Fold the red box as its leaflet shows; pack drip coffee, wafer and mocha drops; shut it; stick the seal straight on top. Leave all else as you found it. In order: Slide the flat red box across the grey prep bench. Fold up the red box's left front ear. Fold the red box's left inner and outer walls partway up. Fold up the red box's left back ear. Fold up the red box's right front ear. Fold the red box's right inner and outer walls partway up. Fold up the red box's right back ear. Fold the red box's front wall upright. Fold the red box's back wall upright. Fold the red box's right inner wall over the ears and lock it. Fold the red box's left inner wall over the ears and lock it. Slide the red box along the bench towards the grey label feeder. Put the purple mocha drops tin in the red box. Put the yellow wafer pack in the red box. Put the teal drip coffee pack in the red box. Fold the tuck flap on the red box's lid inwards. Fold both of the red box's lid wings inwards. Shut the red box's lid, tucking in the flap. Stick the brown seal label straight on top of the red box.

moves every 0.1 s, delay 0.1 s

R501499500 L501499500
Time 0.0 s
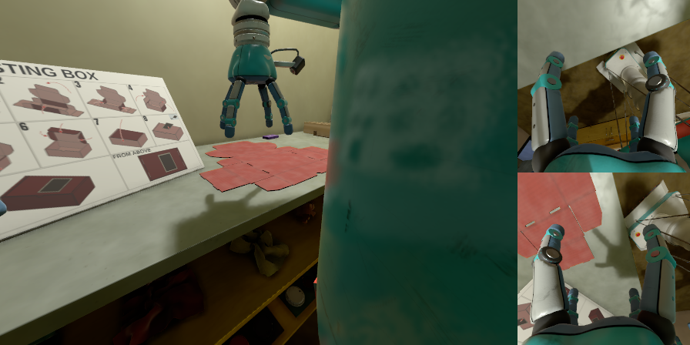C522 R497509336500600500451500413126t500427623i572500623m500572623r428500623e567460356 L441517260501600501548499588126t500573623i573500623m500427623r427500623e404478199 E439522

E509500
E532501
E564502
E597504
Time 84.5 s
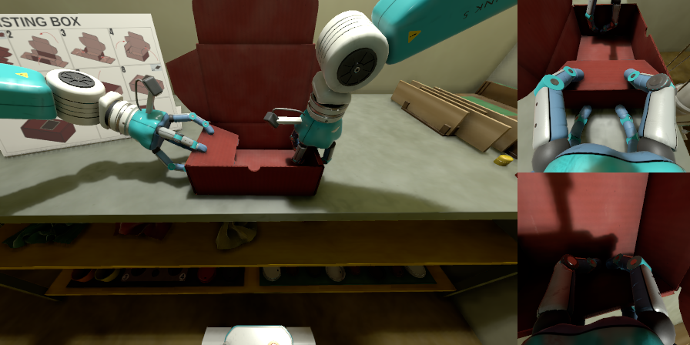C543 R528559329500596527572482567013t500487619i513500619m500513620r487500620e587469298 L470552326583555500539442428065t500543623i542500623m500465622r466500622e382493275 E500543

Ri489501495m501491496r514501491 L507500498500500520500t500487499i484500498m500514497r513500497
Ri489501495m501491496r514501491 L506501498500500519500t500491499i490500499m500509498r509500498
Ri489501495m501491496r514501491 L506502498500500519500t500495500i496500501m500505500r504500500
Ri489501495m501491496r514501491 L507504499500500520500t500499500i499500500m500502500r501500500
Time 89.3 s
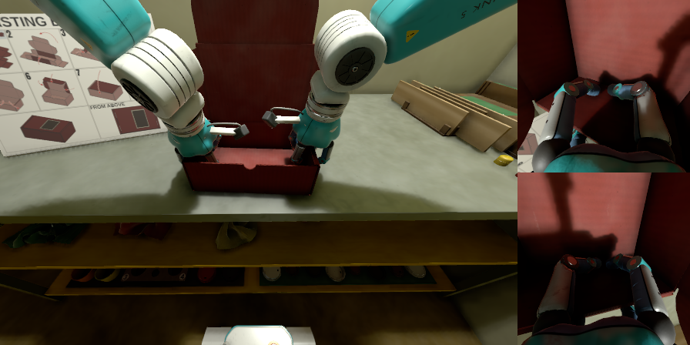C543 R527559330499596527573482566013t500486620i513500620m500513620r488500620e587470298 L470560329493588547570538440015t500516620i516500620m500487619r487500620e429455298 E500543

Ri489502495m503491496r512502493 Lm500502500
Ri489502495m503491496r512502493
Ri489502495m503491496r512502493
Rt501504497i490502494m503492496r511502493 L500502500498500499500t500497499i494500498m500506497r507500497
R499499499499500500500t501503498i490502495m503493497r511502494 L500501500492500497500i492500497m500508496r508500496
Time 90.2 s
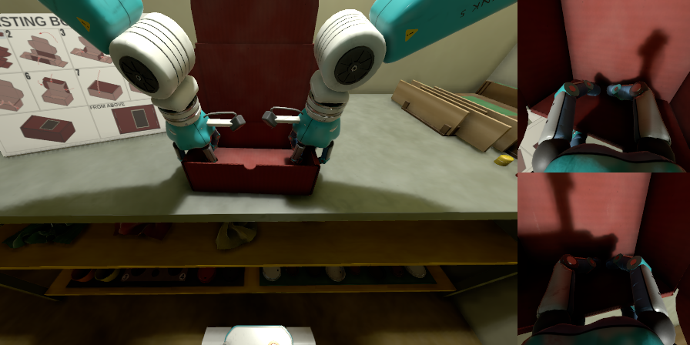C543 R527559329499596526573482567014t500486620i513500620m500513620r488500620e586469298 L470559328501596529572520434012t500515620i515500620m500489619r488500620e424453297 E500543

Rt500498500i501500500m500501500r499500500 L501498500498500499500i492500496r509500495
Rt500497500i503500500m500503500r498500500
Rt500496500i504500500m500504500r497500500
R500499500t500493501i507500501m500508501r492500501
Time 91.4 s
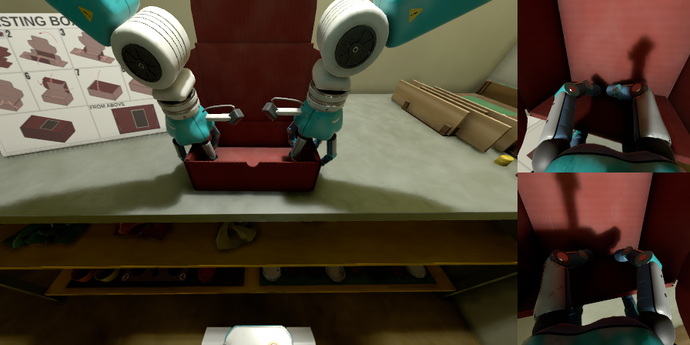C543 R527551328500599516573489567056t500465623i534500623m500534623r465500623e588463297 L470559329502596526572517433012t500515620i515500620m500489619r488500620e424453297 E500543

R506459490487501501500i504500500
R515464481492500503500m500502500
R525473472496499505500 L498499499
R532483467498498508500 L494499499
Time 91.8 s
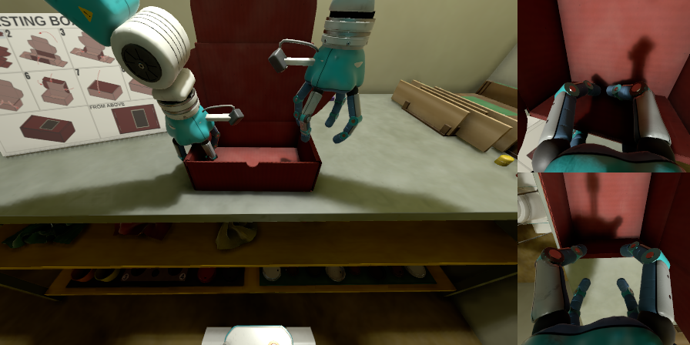C543 R531535322497600500573502568066t500460623i539500623m500539623r461500623e598455294 L470559329502596526572517433012t500515620i515500620m500489619r488500620e424453297 E500543

R534490466499497509500 L482499498
R533492467499497509500 L466499496r509500495
R523494474499498507500 L455499494e461499492
R510497487 L452499493e452504488
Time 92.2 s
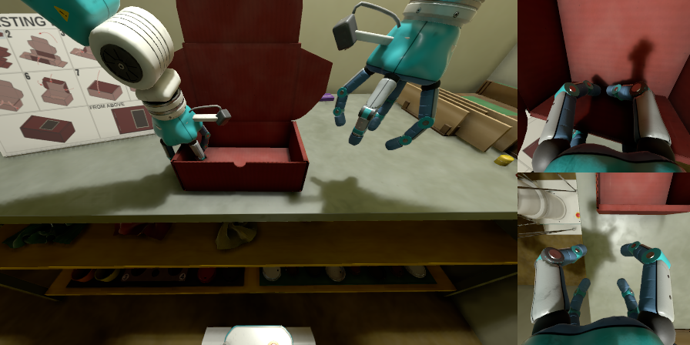C543 R545531308484599498570513571066t500460623i539500623m500540623r461500623e618453282 L459559328502596526572517433012t500515620i515500620m500489619r488500620e413452295 E500543

R502499497 L452499494500500501500e453504485
L452499495e458502483
L453499494e458505480
L452499493499500501500e462503479
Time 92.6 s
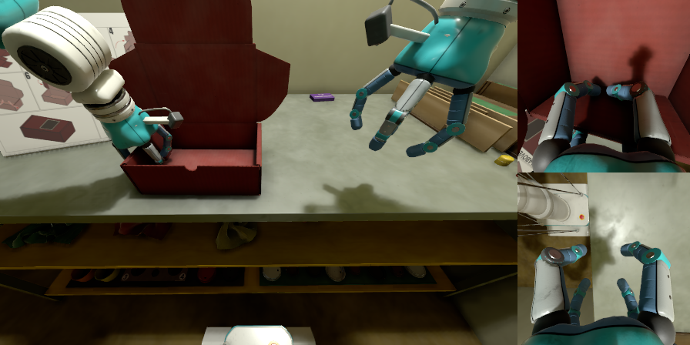C543 R547531306482598498569514571066t500460623i539500623m500540623r461500623e619453281 L438559326501596527572518433012t500515620i515500620m500489619r488500620e393453287 E500543

L452499494e463504476
L452499494500500501500e468502476
L453499494e468502473
L453499494e471503473
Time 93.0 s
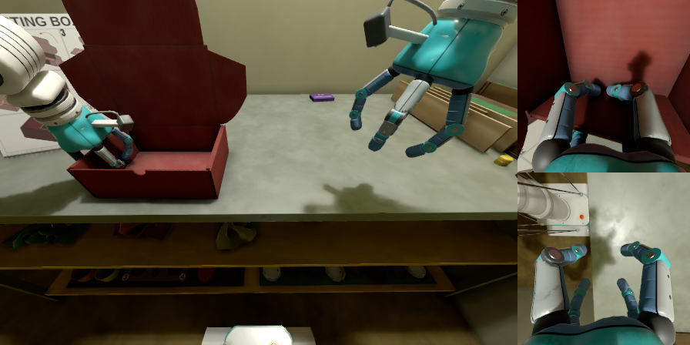C543 R547531306482598498569514571066t500460623i539500623m500540623r461500623e619453281 L417559323500596527572519433013t500515620i515500620m500489619r488500620e378454276 E500543

L452499494499500501500
L452499495e479500475
L453499495500500501500e481502476
L452499494e484501478
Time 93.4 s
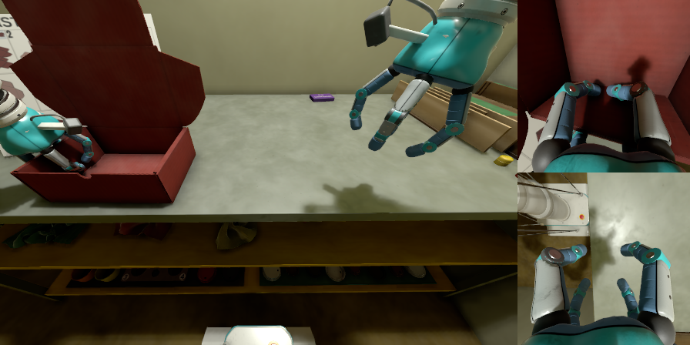C543 R547531306482598498569514571066t500460623i539500623m500540623r461500623e619453281 L396559321499596526572519433013t500515620i515500619m500489619r488500620e368454265 E500543

L453499494500500501500
L456499495t500498499
L465499496
L478499498
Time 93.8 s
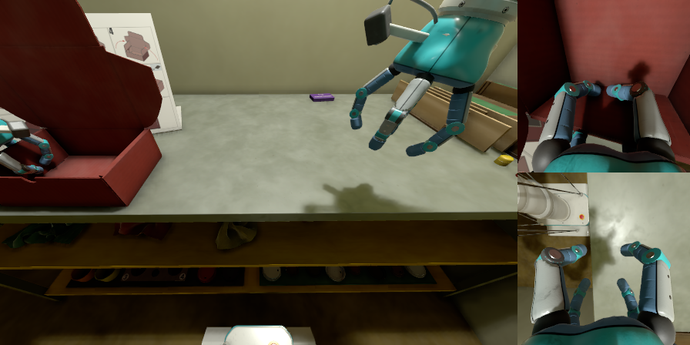C543 R547531306482598498569514571066t500460623i539500623m500540623r461500623e619453281 L377559319498596527571520433013t500515620i515500619m500489619r488500620e364454257 E500543

L489499499
hold
hold
hold
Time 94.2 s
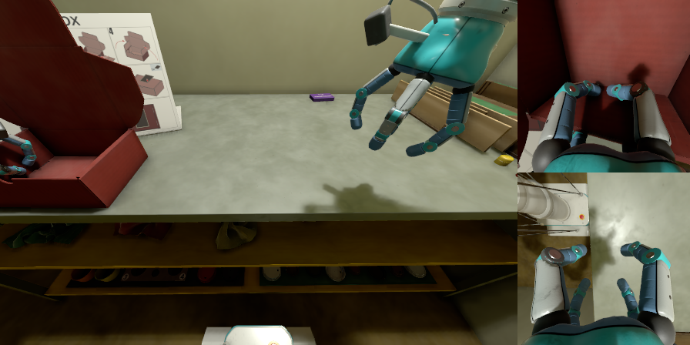C543 R547531306482598498569514571066t500460623i539500623m500540623r461500623e619453281 L372559319498596527571520433013t500515620i515500619m500489619r488500620e363454256 E500543

Lm500504499
hold
L501499500m500504498r509500494
hold
R500499499
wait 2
Lt500499499i496500498m500502499r505500497
R500498499 Lt500501500i499500500m500501500r501500500
Lt500502500i502500500m500499500r499500500
Lt500503500i503500500m500497500r497500500
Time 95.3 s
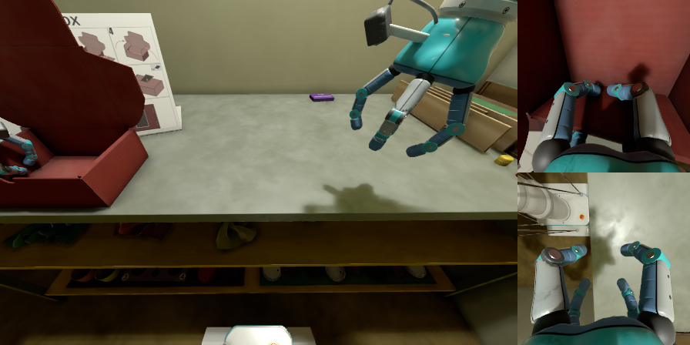C543 R547531306482598498569514571066t500460623i539500623m500540623r461500623e619453281 L373559319498596527571520433015t500517620i516500620m500488620r487500620e363454257 E500543

Lt500504500i504500500m500496500r496500500
Li504500500m500496500r496500500
Lm500497500
Lt500501501i502500501m500495501r495500501
L500489499496500500500t500510502i511500502m500486502r486500502
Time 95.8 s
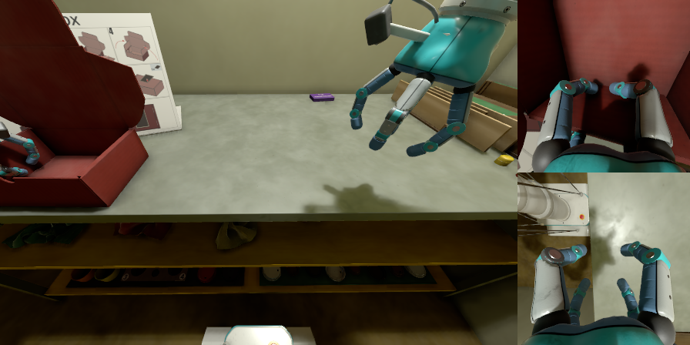C543 R547531306482598498569514571066t500460623i539500623m500540623r461500623e619453281 L373559319498596527571520433023t500520620i520500620m500483620r483500620e363454257 E500543

L500471497490500500500t500518503i518500503m500479503r479500503
L500458497485500499500t500517502m500481503
L501455495483501498500t500511501i512500502m500487502r487500501
R500499499 L509459493486501498500m500493501
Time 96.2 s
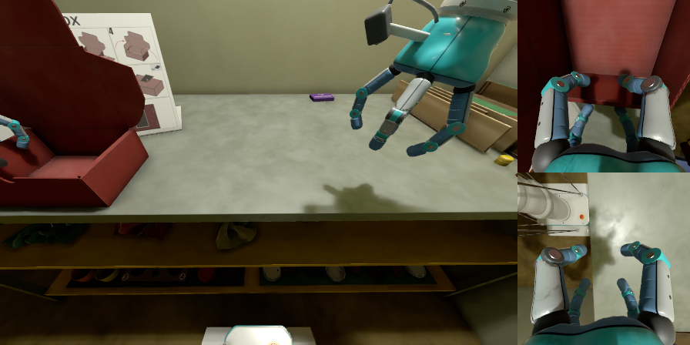C543 R547531306482598498569514571066t500460623i539500623m500540623r461500623e619453281 L373545317500600508571506430060t500537623i537500623m500464623r464500623e364449255 E500543

L524465489493500498500t500502500e502483495
L536475487497500497500
L543486489499500497500
L547495493499500497500
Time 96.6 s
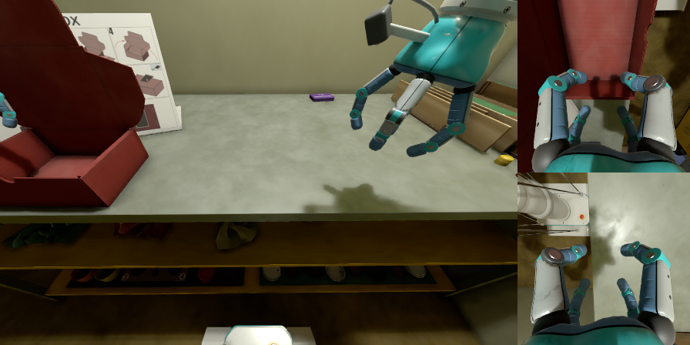C543 R547531306482598498569514571066t500460623i539500623m500540623r461500623e619453282 L387534313503600500571498429065t500539623i539500623m500461623r461500623e364443254 E500543

L548497495500500497500
L548497494500499497500e510495515
L548497493500499497500e513494518
L548497494500500497500
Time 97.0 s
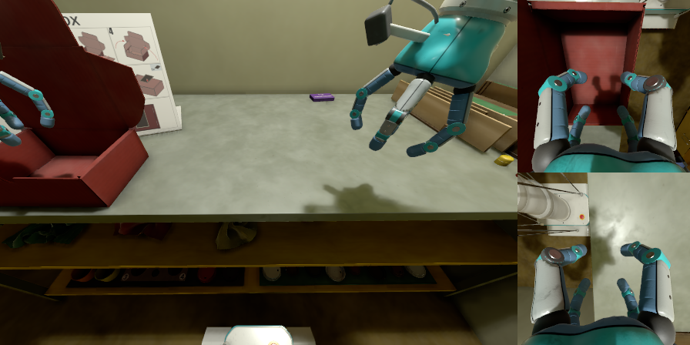C543 R547531306482598498569514571066t500460623i539500623m500540623r461500623e619453281 L408533311508600500571495430065t500539623i539500623m500461623r461500623e369441260 E500543

L547498494500500497500
L548497494500500497500
L548497494500500497500
L547497494500500497500e522497523
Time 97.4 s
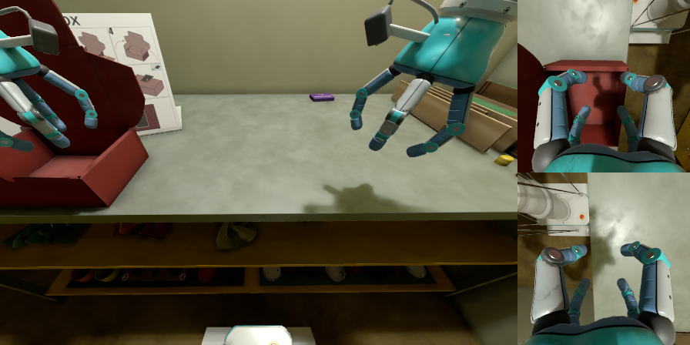C543 R547531306482598498569514571066t500460623i539500623m500540623r461500623e619453281 L429532308512599500571492430065t500539623i539500623m500461623r461500623e375440269 E500543

L547497494500500497500e524496523
L548497494499500497500e525498523
L548497494500500497500e526500522
L536497495500500497500e521500516
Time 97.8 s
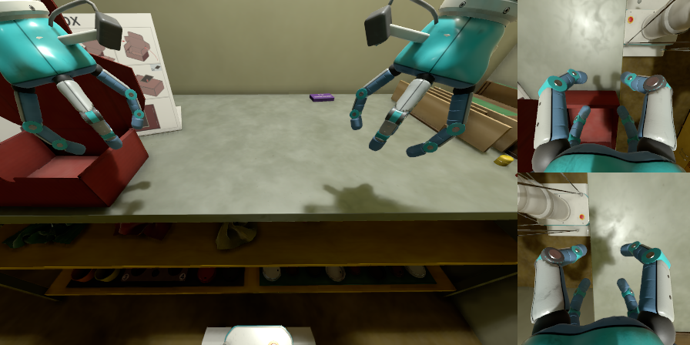C543 R547531306482598498569514571066t500460623i539500623m500540623r461500623e619453281 L450532306516599499570488430065t500539623i539500623m500461623r461500623e387439279 E500543

L517497497
L504498499
hold
hold
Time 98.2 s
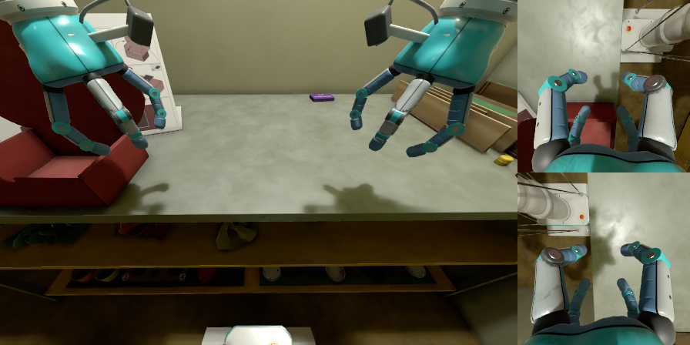C543 R547531306482598498569514571066t500460623i539500623m500540623r461500623e619453281 L455531305518598499570487430065t500539623i539500623m500461623r461500623e390439281 E500543

hold
L499499499
L498499499
hold
hold
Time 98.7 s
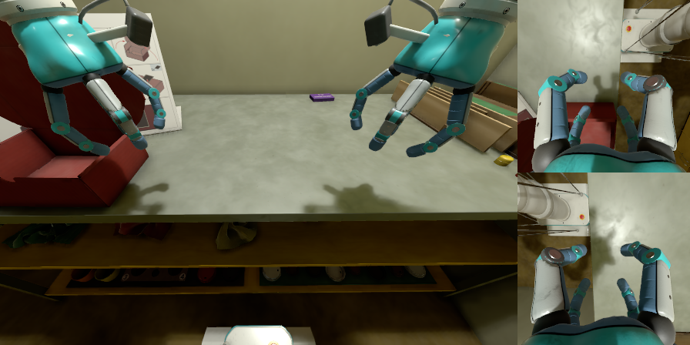C543 R547531306482598498569514571066t500460623i539500623m500540623r461500623e619453281 L454532305518598499570487430065t500539623i539500623m500461623r461500623e389439281 E500543

hold
B500500498
B499500493
B497500483
B496500474
